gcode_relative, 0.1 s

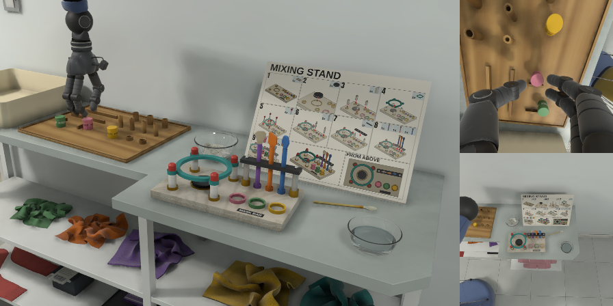R 698 160 78, -2 -1 -100, -91 -42 2, 37, tips 0 -31 176, 15 29 178, -15 29 178. Base. Camera 134 -1138 518, 62 68 -40, 75 -66 3

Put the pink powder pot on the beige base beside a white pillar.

G91 G1 X0.7 Y-0.1 Z-8.4 A0.0 B0.0 C0.0 S36.7
